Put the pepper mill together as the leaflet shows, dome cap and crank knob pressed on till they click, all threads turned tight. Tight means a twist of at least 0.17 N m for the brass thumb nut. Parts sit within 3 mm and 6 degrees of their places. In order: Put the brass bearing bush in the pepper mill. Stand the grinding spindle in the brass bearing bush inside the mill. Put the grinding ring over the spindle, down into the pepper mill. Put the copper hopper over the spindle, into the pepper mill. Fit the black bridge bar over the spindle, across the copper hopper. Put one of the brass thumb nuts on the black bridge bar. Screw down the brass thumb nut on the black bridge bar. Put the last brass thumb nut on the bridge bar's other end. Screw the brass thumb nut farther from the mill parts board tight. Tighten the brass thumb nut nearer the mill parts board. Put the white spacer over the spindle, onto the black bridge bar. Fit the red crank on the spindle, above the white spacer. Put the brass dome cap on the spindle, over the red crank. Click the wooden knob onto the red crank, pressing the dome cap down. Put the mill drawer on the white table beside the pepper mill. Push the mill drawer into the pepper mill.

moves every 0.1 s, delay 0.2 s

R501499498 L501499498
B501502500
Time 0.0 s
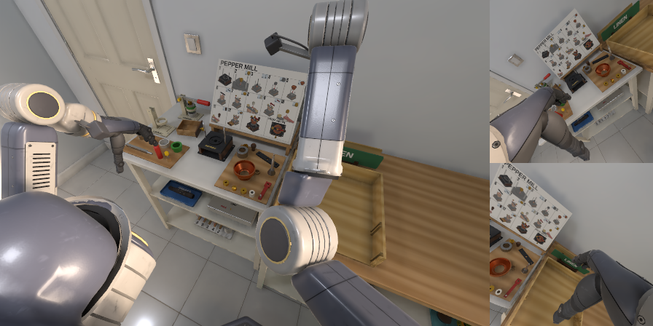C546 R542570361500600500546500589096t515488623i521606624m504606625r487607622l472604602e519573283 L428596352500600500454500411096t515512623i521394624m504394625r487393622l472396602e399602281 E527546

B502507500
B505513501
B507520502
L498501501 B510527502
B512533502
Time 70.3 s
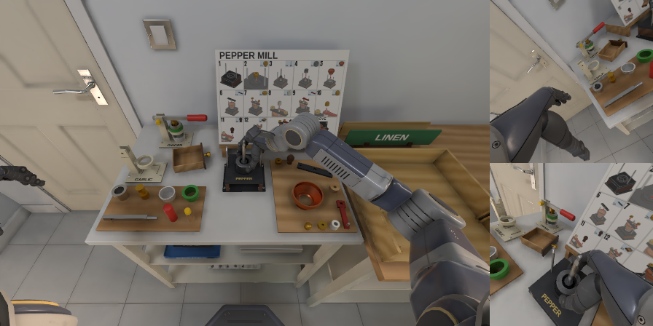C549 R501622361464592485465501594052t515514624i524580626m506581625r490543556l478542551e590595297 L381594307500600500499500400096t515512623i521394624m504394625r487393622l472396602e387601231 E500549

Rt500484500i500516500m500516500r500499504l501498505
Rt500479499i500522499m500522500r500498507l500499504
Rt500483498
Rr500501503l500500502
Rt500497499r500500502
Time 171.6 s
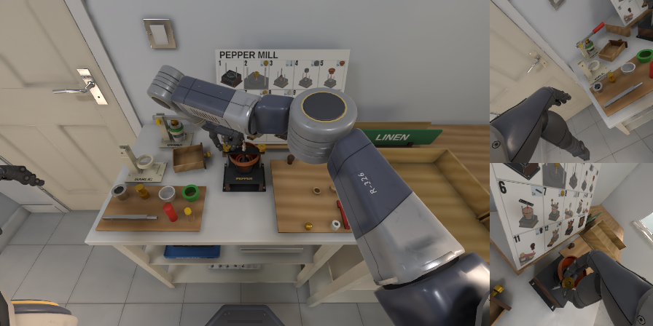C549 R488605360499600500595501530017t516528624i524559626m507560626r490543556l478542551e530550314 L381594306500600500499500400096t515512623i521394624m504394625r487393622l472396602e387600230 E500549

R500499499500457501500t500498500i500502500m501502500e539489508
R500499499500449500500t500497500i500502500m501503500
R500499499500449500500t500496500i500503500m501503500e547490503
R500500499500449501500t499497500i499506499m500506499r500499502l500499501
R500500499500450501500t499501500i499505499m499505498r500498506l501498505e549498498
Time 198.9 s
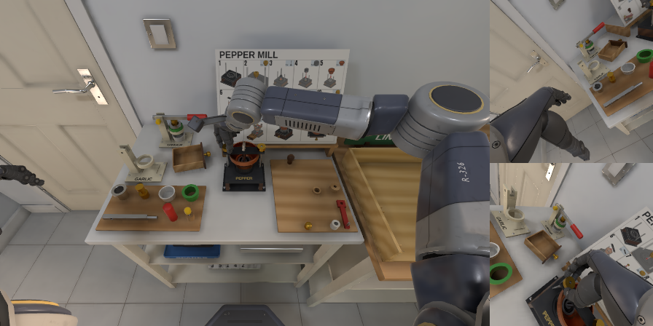C548 R487605361500600499463501593016t511530624i524561625m506562625r490540561l479540555e573547315 L381594307500600500499500400096t515512623i521394624m504394625r487393622l472396602e386600231 E500549

R502499500500508500500r500501497l500500498
R502499499500506500500e493496501
R501499499500505500500t512527490l500501498
R501499499500505500500r499501498
R501499499500505500500
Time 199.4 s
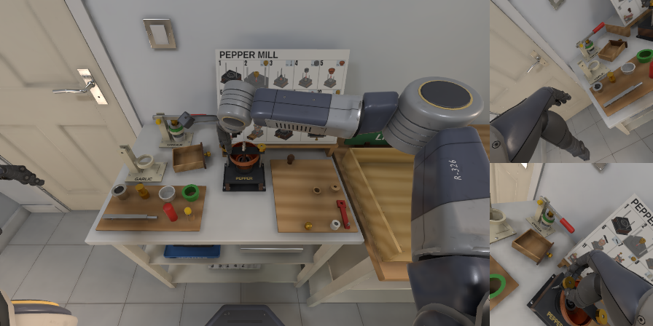C548 R487605361500600499480501598016t510530624i524560625m506562625r490541558l479541552e569546315 L381594307500600500499500400096t515512623i521394624m504394625r487393622l472396602e387600231 E500549

R501499499500506500500t513527489r500501499
R501499499500506500500
R501499499500505500500
R501499499500505500500
R501499499500506500500t513527490i497486495r499501500
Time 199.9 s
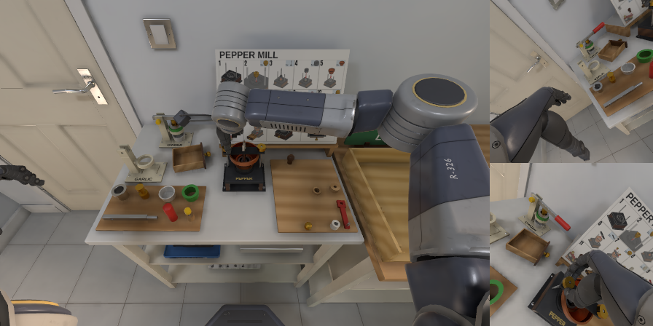C548 R487605361500600499489501599016t511530624i524561625m506562625r490542556l478541551e567546316 L381594306500600500499500400096t515512623i521394624m504394625r487393622l472396602e386600231 E500549

R501499499500507500500
R501499499500510500500t514528489
R501499499500513500500e487495501
R501499499500515500500
R501499499500515500500
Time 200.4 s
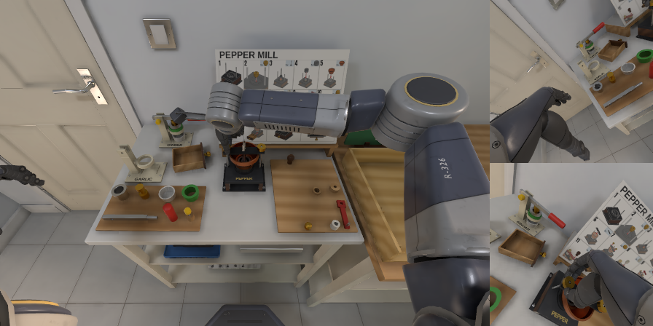C549 R487605361500600499503501600016t511530624i524561625m506562625r490543556l478541551e563545316 L381594306500600500499500400096t515512623i521394624m504394625r487393622l472396602e386600231 E500549

R501499499500512500500t515528489i497485494m499487494
R501499499500508500500
R501499499500506500500
R502499499500506499500t506526490
R503499498500506499500t501524491i498487495
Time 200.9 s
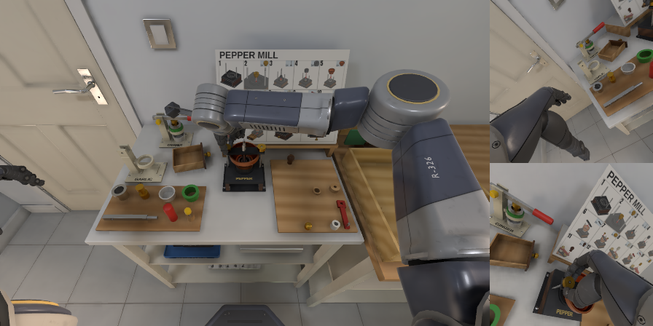C549 R487605361499600499523501597014t522532624i523560625m506562625r490543556l478541551e558545316 L381594306500600500499500400096t515512623i521394624m504394625r487393622l472396602e387600231 E500549

R504499497500506500500t490515494i499490496m500489495
R503499494499505500500i499490497m500489496
R503499494499505500500t490506498
R503499494499505500500m500488495
R503499494499505500500t491508497i498489496m500487494
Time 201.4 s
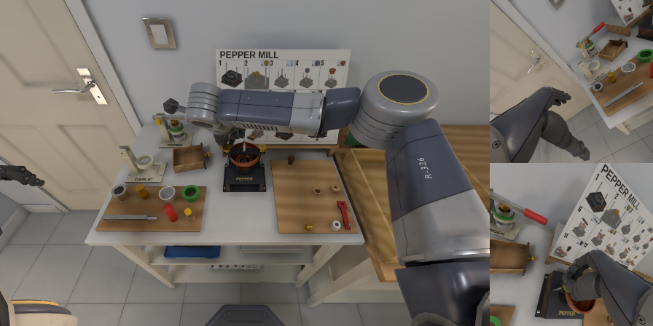C549 R487605361499600499534501594000t528550618i523555624m506559624r490543556l478541551e555545316 L381594306500600500499500400096t515512623i521394624m504394625r487393622l472396602e387600230 E500549

R503500494500505499500
R503500494500504499500t490509496
Ri498488495m498486494
R502500494499501500500t490509496
hold
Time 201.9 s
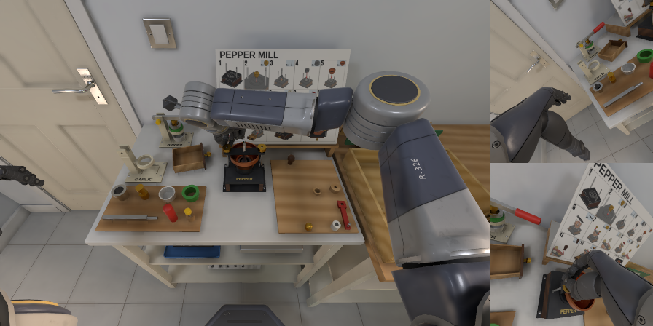C549 R488605361499600500542500591000t528551618i523555625m508559625r490543556l478541551e553545316 L381594306500600500499500400096t515512623i521394624m504394625r487393622l472396602e387600230 E500549

R502501493
R501499498500500500500t490508497i497488496m499487494
hold
Ri498487495
R501499496t491509496m499488494
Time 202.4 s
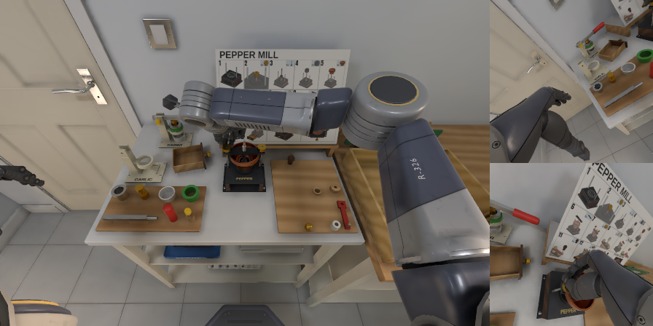C549 R487605362499600500543500590000t528550619i523555625m507557625r490543556l478541551e553546316 L381594306500600500499500400096t515512623i521394624m504394625r487393622l472396602e387600230 E500549

R501499499500500500500i498487495
Rt490510496
hold
Rt492509495
Rt494508495m498490495
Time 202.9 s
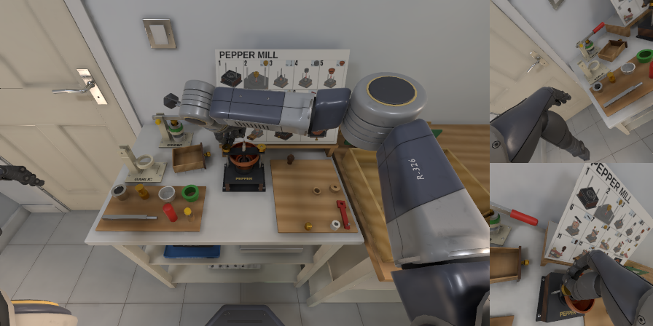C549 R488605363499600501544500590000t526550619i523556626m507553624r490543556l478541551e552546316 L381594306500600500499500400096t515512623i521394624m504394625r487393622l472396602e387600230 E500549

Rt494504496i498490496m499493496l500500501
Rt492491501i499501499m500502499r501498503l501498502
Rt490478504i500512501m500512501r500499505l501498505
Rt489474505i501515502m500514502r500498508l501498507
Rt489472506i501511501m500511501
Rt488471506m500505500r500499504l500500503
Rt487470506i500500499
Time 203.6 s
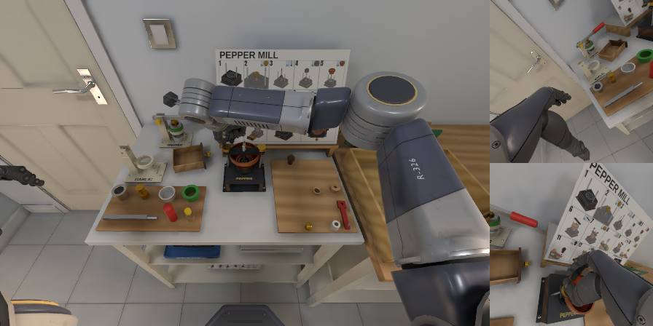C549 R488604364499600502544499590011t522542618i523569627m507566625r490540564l479539558e552545316 L381594306500600500499500400096t515512623i521394624m504394625r487393622l472396602e387600230 E500549

Rt489473505l500500501
R501508493498495499500t491479504
R501510490497489499500t493483503i500499500
R501508492499478499500t498494501
R501500496500466500500t505509499e531499498
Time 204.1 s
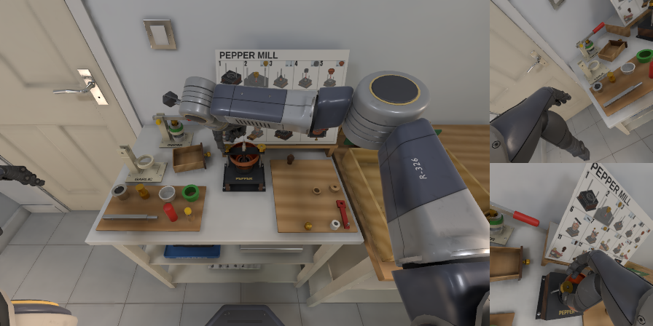C549 R487605362499600499537501593040t509513625i523569626m507568625r490540566l478539560e554546317 L381594307500600500499500400096t515512623i521394624m504394625r487393622l472396602e387600231 E500549

R501498497500459500500t506512499i500499499e537500496
R501498498500457500500t505510499
R500499499500457500500t502505500e534511494
R500500499500457501500
R501499500501468501500
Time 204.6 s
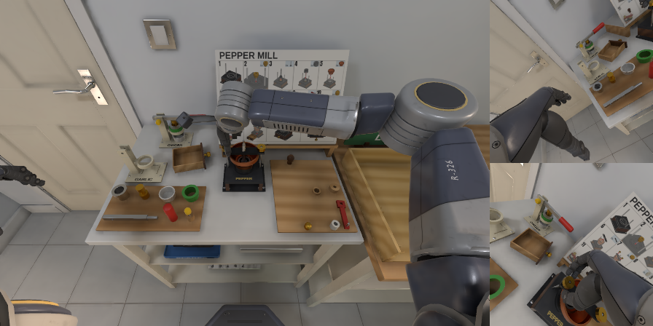C548 R487606361501600498465502594028t515525624i523567625m507568625r490540566l478539560e572548315 L381594306500600500499500400096t515512623i521394624m504394625r487393622l472396602e386601231 E500549

R501498500501486501500
hold
hold
R501500499
Rt500505500i500496500m500495500
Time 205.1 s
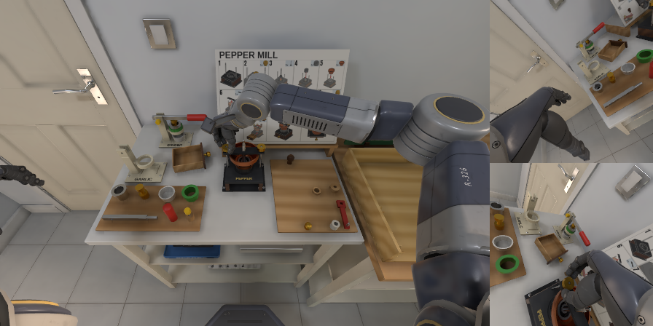C548 R487605361500600499440501580027t515525624i523568625m507568625r490540566l478539560e577552314 L381594306500600500499500400096t515512623i521394624m504394625r487393622l472396602e386600231 E500549

R502500499500501500500
Rt500499500i500496500m500495500
R501499499500501500500t500499500i500496500m500495500
R501500499500502500500i500496500m499500500
R501500499500503500500i500495500m500501500
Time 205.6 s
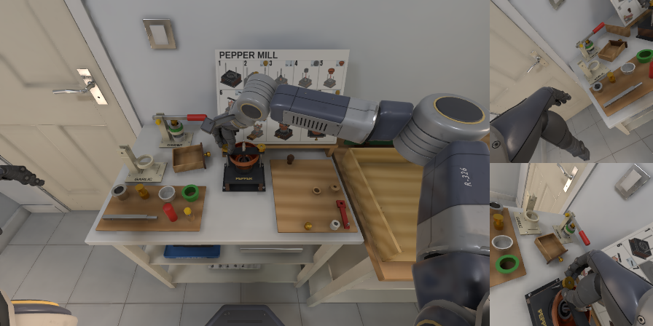C548 R487605361500600499441501580022t515526625i523563625m507563625r490540566l478539560e577552314 L381594306500600500499500400096t515512623i521394624m504394625r487393622l472396602e386600231 E500549

R501499498500504500500t500506499i500498499m500497499e496496501
R501499498500504500500t501516496i499494498m500492497r500501498l501501498e495494501
R501500499500505500500t501516496m499492497r500500497
R501499499500505500500t502517495i499492497m499491496r500500497l501500497
R502499499500505500500t502520494i499491497m499489496r500500497l501500497
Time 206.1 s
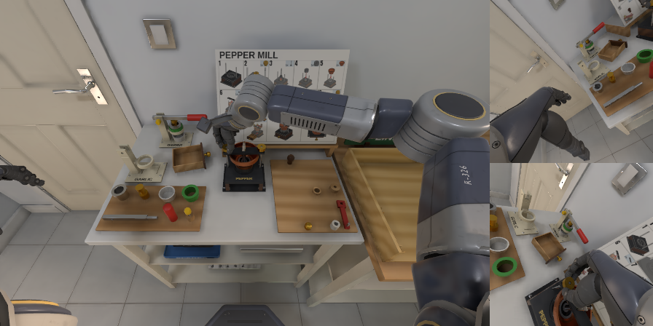C549 R487605361500600499447501585018t515529624i524560625m506562625r490540564l479540558e576550314 L381594306500600500499500400096t515512623i521394624m504394625r487393622l472396602e386600231 E500549

R502499499500506500500t503521493i498490496r500500497
R502499499500510500500t503522492m500488495r500500497l500500498
R502499499500513500500t504525491i498489496m500486494r500500497l500500498
R502499500500515500500t505527489i498487495m499484492l500500498
R502499500500515500500t506529489m499483492r500501497l500501498
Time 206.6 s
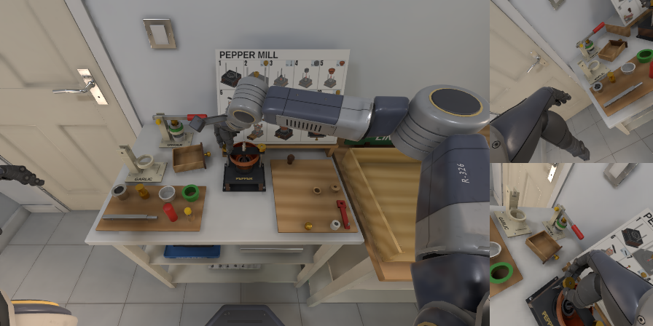C549 R487605361500600499461501592016t513530624i524559625m507563625r490540560l479540554e574549314 L381594306500600500499500400096t515512623i521394624m504394625r487393622l472396602e387600231 E500549

R502499499500511500500t507529489m499483492l500501498e489494502
R502499499500507500500t508529489
R502499499500506500500
R502499499500506500500t509529488r500502499l500501499
R502499499500505500500
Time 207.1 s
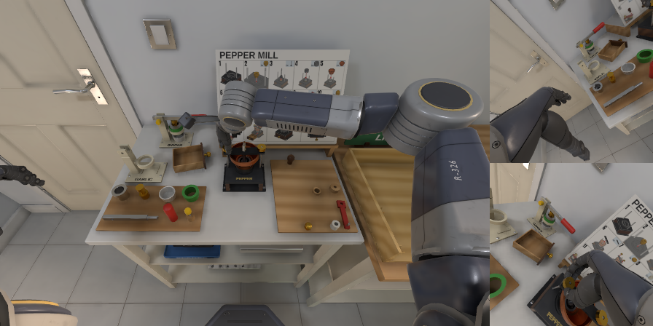C549 R487606361500600499479501598015t511530624i525558625m507562625r490541557l478541552e570547315 L381594306500600500499500400096t515512623i521394624m504394625r487393622l472396602e387601231 E500549

R502499499500506500500t511528489
R502499499500510499500
R502499499500513499500
R502499499500511500500
R502499500500508500500t513528489i496488495m498482492
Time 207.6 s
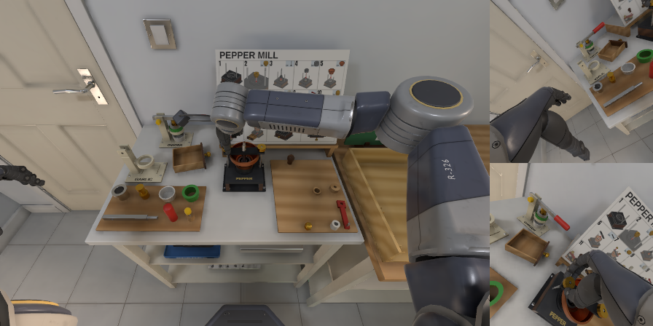C549 R487605361500600499494501600015t511531624i525558625m507563625r490543556l478542551e566546316 L381594306500600500499500400096t515512623i521394624m504394625r487393622l472396602e387601231 E500549

R502499499500500500500
Rt514529488m499482491
hold
hold
hold
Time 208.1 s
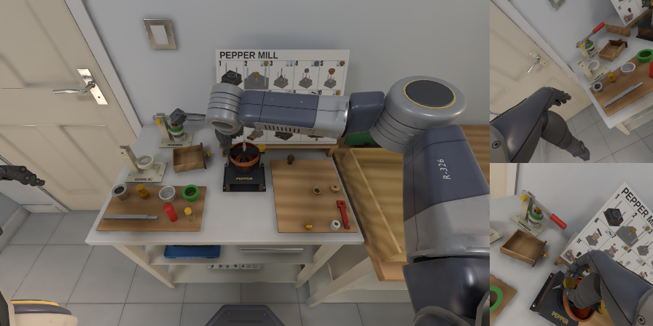C549 R487605361500600499497501600015t511531624i524558625m505562625r490543556l478542551e565547316 L381594306500600500499500400096t515512623i521394624m504394625r487393622l472396602e387601231 E500549

Rt514527489m500484492
Rt507514496i498494498m500492497
Rt499500500i500501500m499500500
Rt499499500i500502500m500501500
Rt500498500i500503500m500502500
Rt501497500i500503500m500503500
Rt502493500i500508500m500507500r500499502l500499502
Rt503495500i499509500m501506500r500499504l500499503
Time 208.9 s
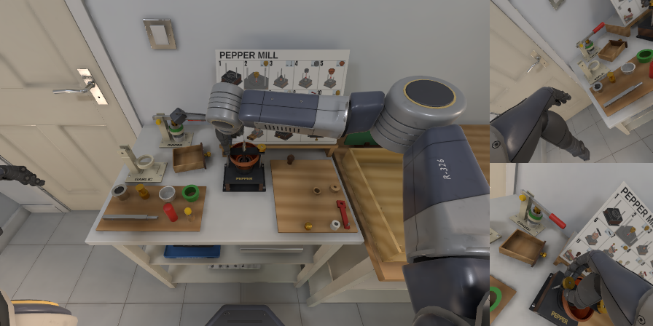C549 R487605361500600499497501600022t511527624i525563625m505565626r490543556l478542551e565547316 L381594306500600500499500400096t515512623i521394624m504394625r487393622l472396602e387601231 E500549

Ri499506500r500497505l501497504
Rt502500500r500499506l501499505
hold
R501494499r499501503l500500503
R501485499r500500502
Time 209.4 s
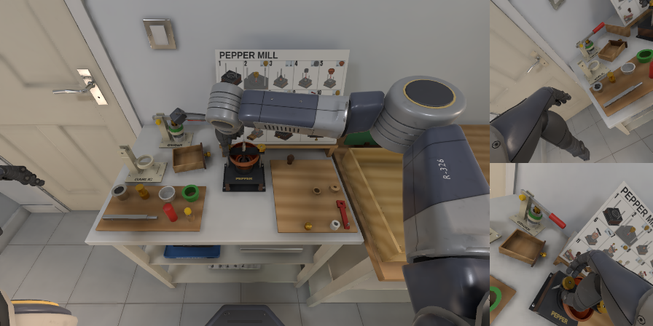C549 R487605361500600499497501600033t514522624i524571625m506571626r491540563l479539557e565547316 L381594306500600500499500400096t515512623i521394624m504394625r487393622l472396602e387601231 E500549

R501482499500499500500r500500502l500500502
R501485498500497500500
R502487499500493500500r500500501
R504488499500488501500e511495497
R506488499501485501500
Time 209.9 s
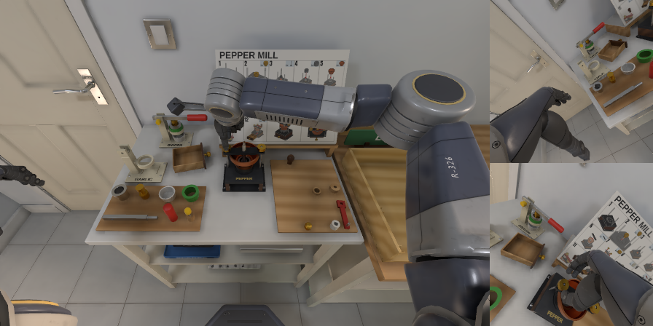C548 R487598361500600498492502600033t515523624i524571625m506571626r490541566l478539560e567544315 L381594306500600500499500400096t515512623i521394624m504394625r487393622l472396602e387601231 E500549

R508489499501483500500
R509491499500483500500
R509493499500483500500
R509493499500482501500
R510494499500482501500e519506494
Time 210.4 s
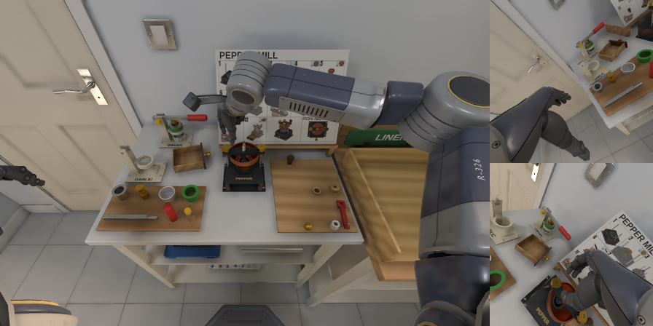C549 R491593361500600499462501592033t515523624i524571625m506571626r490541566l478539560e577545313 L381594306500600500499500400096t515512623i521394624m504394625r487393622l472396602e387601231 E500549

R511496499500482500500
R511496499500483500500
R511497499500483500500
R512498499501482500500
R512499499501482500500
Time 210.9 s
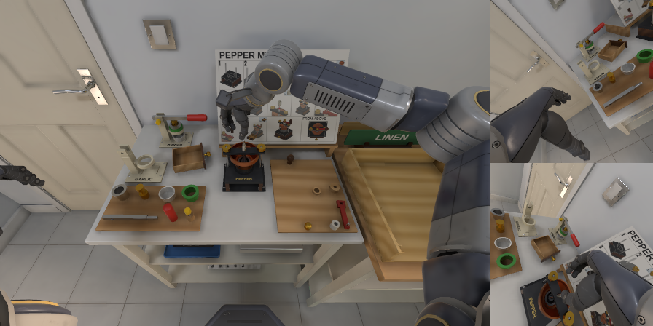C548 R496591361500600499433501574033t515523624i524571625m506571626r490541566l478539560e585549310 L381594306500600500499500400096t515512623i521394624m504394625r487393622l472396602e387601231 E500549

R511499498500482500500e506511498
R511499499500482500500e505510498
R511500499500482500500e503511499
R512501499500483500500e501511500
R512502499500483500500e500512501
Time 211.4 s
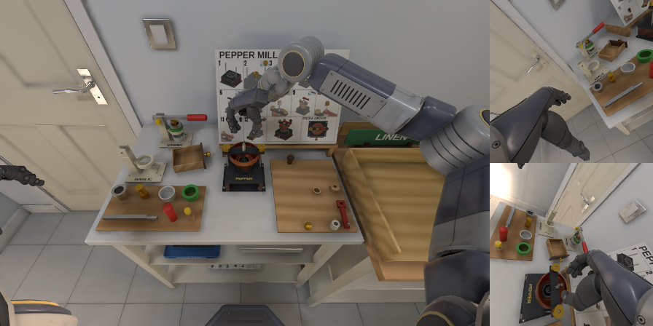C549 R501590360500600499412500547033t515523624i524571625m506571626r490541566l478539560e589556309 L381594306500600500499500400096t515512623i521394624m504394625r487393622l472396602e386600231 E500549

R512502499500482500500e499509501
R511503499500482500500
R510503499500482500500
R510504499500482500500
R510505499500482500500
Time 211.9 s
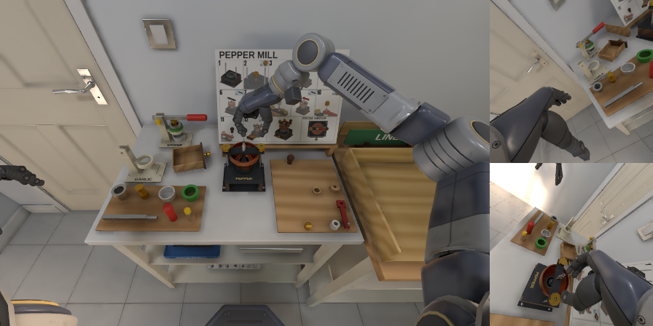C549 R507592360500600499401500515033t515523624i524571625m506571626r490541566l478539560e588561309 L381594306500600500499500400096t515512623i521394624m504394625r487393622l472396602e386600231 E500549

R510506499500483500500
R509507499500483500500
R508509499500482500500e489500505
R507510499500483500500
R505510499500486500500
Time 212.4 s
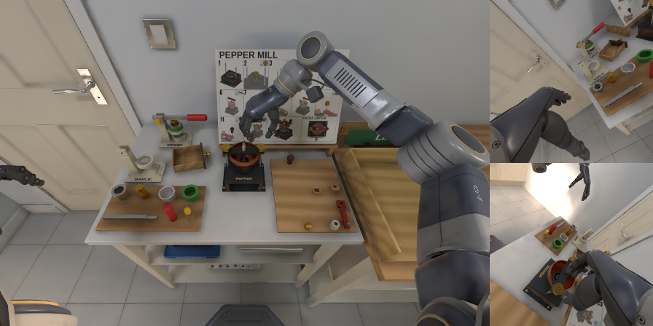C549 R512596360500600499402500481033t515523624i524571625m506571626r490541566l478539560e583563311 L381594306500600500499500400096t515512623i521394624m504394625r487393622l472396602e386600231 E500549

R503511498500490500500
R502512498500494500500
R502512499500497500500
R502513499
R501510499
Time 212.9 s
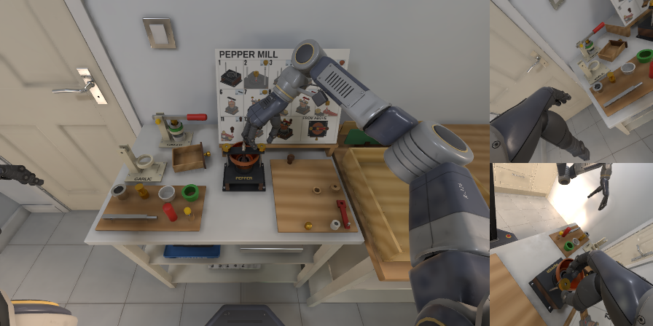C549 R513602360500600499406499465033t515523624i524571625m506571626r490541566l478539560e580566313 L381594306500600500499500400096t515512623i521394624m504394625r487393622l472396602e386600231 E500549

hold
hold
Rm500498499
Rt500504500i500496500m500494499
Rm500495500
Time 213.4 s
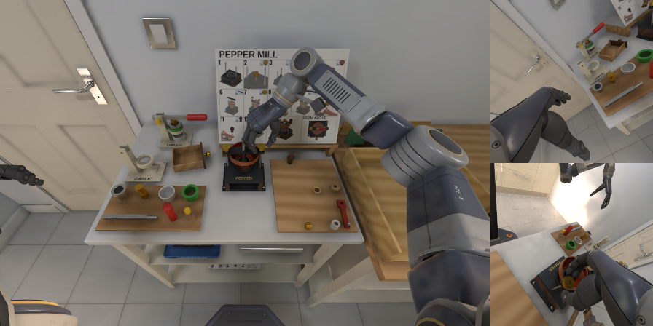C549 R513605360500600499406499465033t515523624i524571625m506571625r490541566l478539560e580567312 L381594306500600500499500400096t515512623i521394624m504394625r487393622l472396602e386600231 E500549

Rt500504500i500496500m500496500
Rt500503500i500496500m500496500
Rt500503500i500496500m500495500
Rt500503500i500496500m500495500
Rt500499500i500496500m500501500
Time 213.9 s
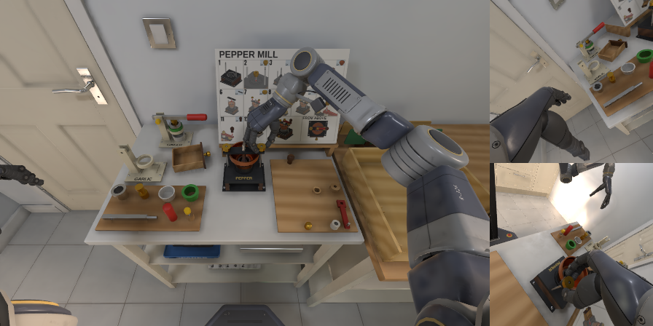C549 R513604360500600499406499465021t515527624i524564625m506563625r490541566l478539560e580567312 L381594306500600500499500400096t515512623i521394624m504394625r487393622l472396602e386600231 E500549

Ri500498500
Rt501509498i499497499m500495498r500500499l501500499
Rt502516496i498494498m500491497r500500497l501500497
Rt501511498i499496499m500494499
Rt501512497i499495498m500494498r500500497l501500497
Rt501514496i499493498m499493497r500500497
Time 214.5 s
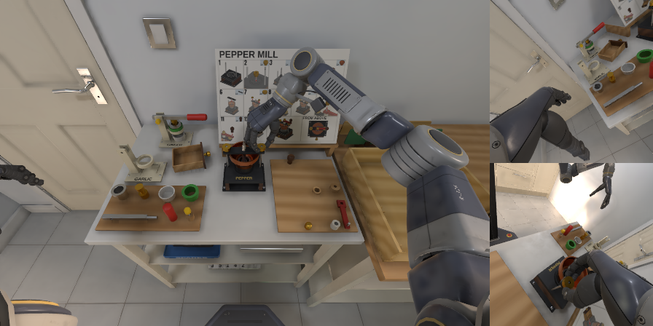C549 R513604360500600499406499465018t515529624i524562625m507562625r490540564l479539557e580567312 L381594306500600500499500400096t515512623i521394624m504394625r487393622l472396602e386600231 E500549

Rt502515496m499492497l500500498
Rr500500497l500500498
Rl500500498
R501500499500504500500r500500497l500501498
R501500499500510500500
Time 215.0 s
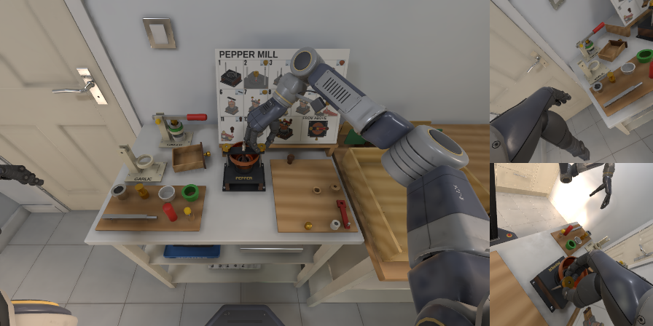C549 R513604360500600499406499465018t514529624i524562625m506561625r491540560l479539554e580567312 L381594306500600500499500400096t515512623i521394624m504394625r487393622l472396602e386600231 E500549

R501500499501523500500e521502491
R501500499501538499500t502517495i499492497m500491496r499501499l500501499
R501499499500538500500t503519494i498491497m500490496
R501499499500527501500t504521493i498491497m500489495r500501499l500501499
R501499500500519501500t506521493r500501499l500501499e512497493
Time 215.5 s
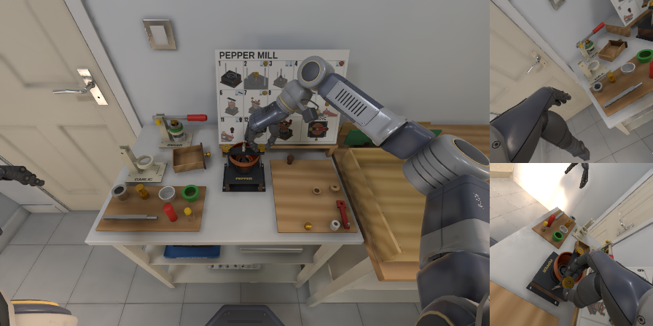C548 R513605360500600499401501512017t512530624i524561625m506562625r490541557l478541552e591569307 L381594306500600500499500400096t515512623i521394624m504394625r487393622l472396602e386601231 E500549

R501499500500516501500
R501499499500515500500t507521493r500501499
R501499499500515500500
R501499500500517500500e507491496
R501499499500527500500
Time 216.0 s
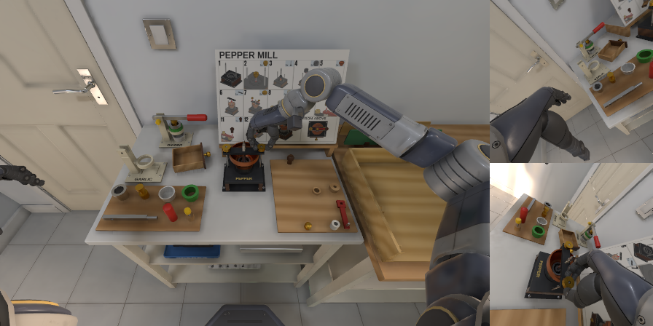C549 R513605360500600499409500542017t512530624i524561625m507562625r490542556l478542551e597567303 L381594306500600500499500400096t515512623i521394624m504394625r487393622l472396602e386600231 E500549

R501500499500537500500
R501500499500542500500e498488502
R501499499500543501500
R501500499500544501500e483484512
R501500499499547500500t507521493m499488494r499501500
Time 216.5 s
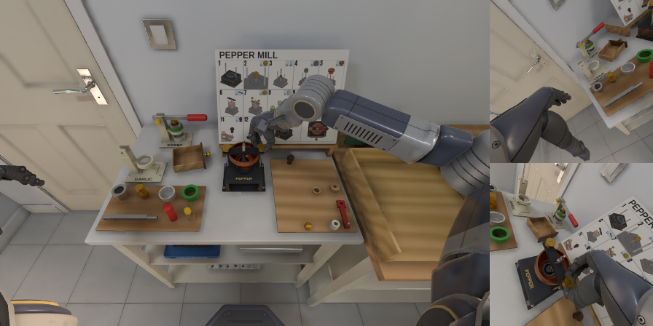C548 R513605361499600500454500589017t513530624i524562625m507562625r490542556l478542551e597560303 L381594307500600500499500400096t515512623i521394624m504394625r487393622l472396602e386600231 E500549

R501500500499550500500e463486521
R501500500500551500500
R501500499500552500500
R502500499500552500500e452497516
R502500499500551500500t509522493e452483511
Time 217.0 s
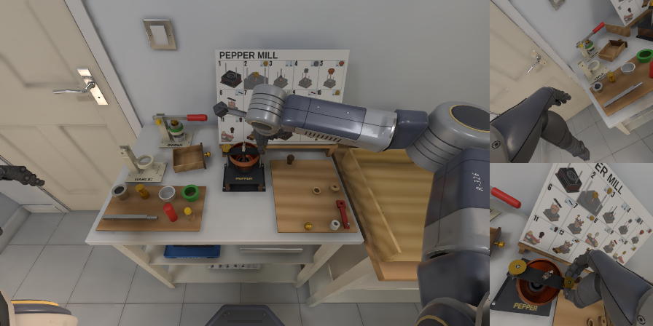C548 R514605361499600500544500590017t513529624i524561625m507561625r490543556l478542551e578555314 L381594307500600500499500400096t515512623i521394624m504394625r487393622l472396602e387601231 E500549

R502501499499551500500e452473506
R502500499499546500500e456475502
R502500499500527500500
R502500499
hold
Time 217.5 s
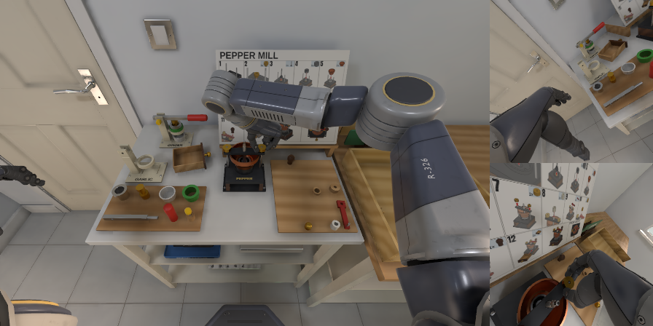C549 R514605361500600501595499532017t515529624i524561625m507562625r490543556l478542551e557545317 L381595306500600500499500400096t515512623i521394624m504394625r487393622l472396602e387601231 E500549

hold
Rt502515496i499496499m499492497
Rt500504499i500499499m500498499
Rt500499500i500501500m500501500
Rt500498500i500502500m500502500
Rt500497500i500503500m500504500
